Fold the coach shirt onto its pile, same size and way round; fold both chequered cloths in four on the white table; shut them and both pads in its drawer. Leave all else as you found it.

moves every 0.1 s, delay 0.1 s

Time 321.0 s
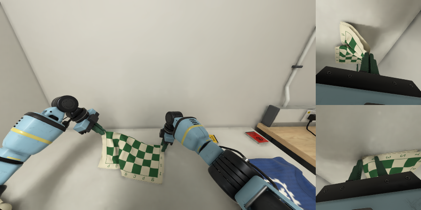C525 R508629365474597500503500400036e552575294 L430594359541588525497474597002e389579277 E500525

hold
R500502500
R500503500499500500493
hold
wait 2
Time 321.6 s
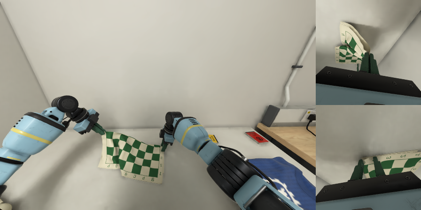C525 R508630365474597499503499400029e551574294 L430594359541588525497474597002e389579277 E500525

R499501500501500500493
R499502500
R499503500500500500492
hold
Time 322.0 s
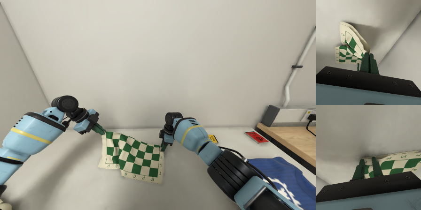C525 R508631365474597499503500400015e551575294 L430594359541588525497474597002e389579277 E500525

R499501500500500500495
R500501500
R500502500500500500492
hold
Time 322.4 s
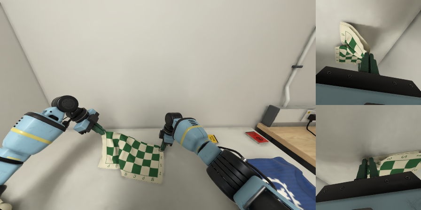C525 R508631365474597499503500400001e550575294 L430594359541588525497474597002e389579277 E500525

R499502500
R499503500
hold
hold
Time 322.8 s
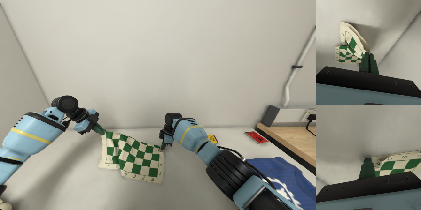C525 R508631365474597499503500400000e550575294 L430594359541588525497474597002e389579277 E500525

R499504500
hold
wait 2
R500502499
R500499499
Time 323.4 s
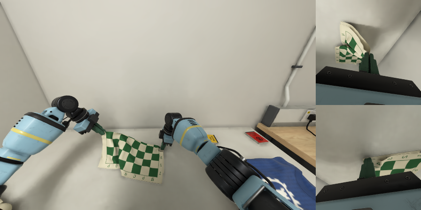C525 R508631365474597499503500400000e550575294 L430594359541588525497474597002e389579277 E500525

R501496500
R501493500500499500510
R501490499500499500507
R501490499500499500520
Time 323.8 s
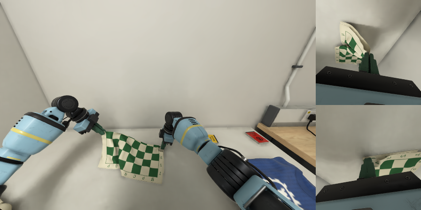C525 R508629365474597499504500400004e551574294 L430594359541588525497474597002e389579277 E500525

R501493499
R500496499500500500526
hold
R500499499499500500505
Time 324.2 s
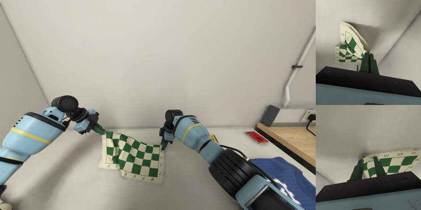C525 R508627365474597499504500400031e552574294 L430594359541588525497474597002e389579277 E500525

hold
R500499500500500500500
hold
R500500500
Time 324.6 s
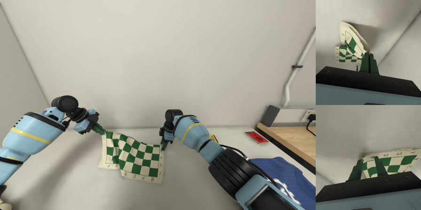C525 R508626365474597498504499400036e552574295 L430594359541588525497474597002e389579277 E500525

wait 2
R500501500
R500502501500500500503
R499503502501501500500
R499503503
R500506502
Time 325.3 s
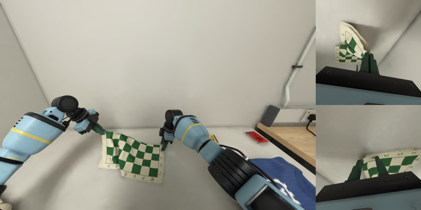C525 R508627365474597499503500400039e551574294 L430594359541588525497474597002e389579277 E500525

R500506501
R500507500
R500506500
R500504500
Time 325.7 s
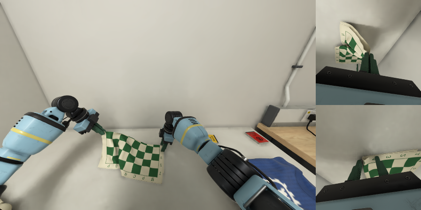C525 R508629365474597500503500400039e550574294 L430594359541588525497474597002e389579277 E500525

R500502500
hold
R500501500
hold
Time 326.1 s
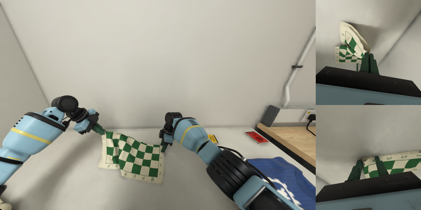C525 R508631365474597500503500400039e550575294 L430594359541588525497474597002e389579277 E500525

hold
hold
R499501500
R499503500
R499504500
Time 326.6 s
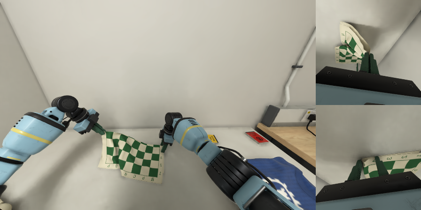C525 R508631365474597500503500400039e550575294 L430594359541588525497474597002e389579277 E500525

R499504500
R499504500
R499504500500500500493
hold
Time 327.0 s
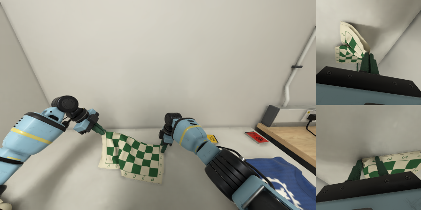C525 R507632366474597500503500400039e549574294 L430594359541588525497474597002e389579277 E500525

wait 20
R500505500
hold
hold
R500504501
hold
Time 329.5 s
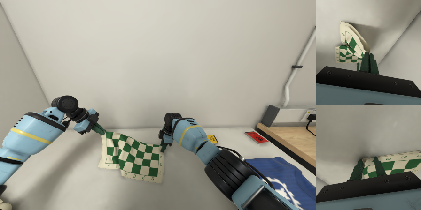C525 R507632366474597500503500400032e549574294 L430594359541588525497474597002e389579277 E500525

hold
R501504500
hold
hold
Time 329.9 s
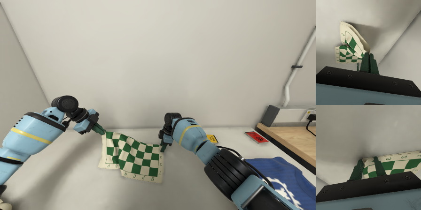C525 R507632366474597500503500400032e549574294 L430594359541588525497474597002e389579277 E500525

R501505500
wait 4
R501504500
hold
hold
R501505500
hold
hold
hold
R501504500
hold
hold
R501505500
hold
hold
hold
R501504500500500500493
hold
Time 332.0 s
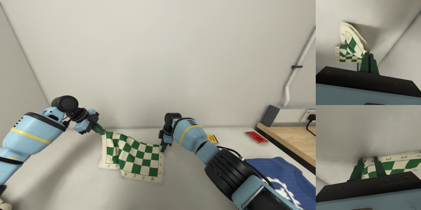C525 R507632366474597500503500400032e549574294 L430594359541588525497474597002e389579277 E500525

hold
hold
R501505500500501499493
hold
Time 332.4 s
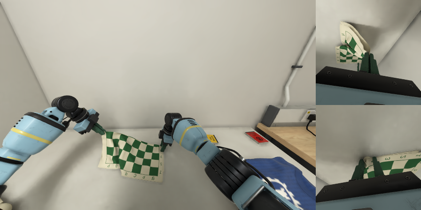C525 R507632366474596500503500400025e549574294 L430594359541588525497474597002e389579277 E500525

hold
hold
R501505501500500500494
hold
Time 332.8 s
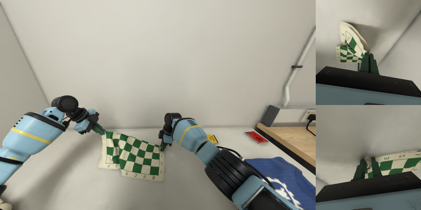C525 R507632366474597500503500400014e549574294 L430594359541588525497474597002e389579277 E500525

R501504500500500500494
hold
hold
hold
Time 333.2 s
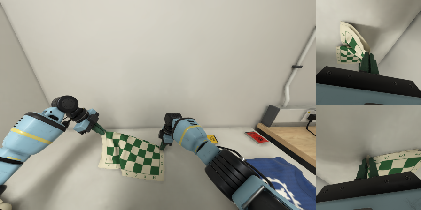C525 R507631366474596500503501400008e549574294 L430594359541588525497474597002e389579277 E500525

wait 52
R502504499
hold
R502503498499500499500
R502501498
R503500498
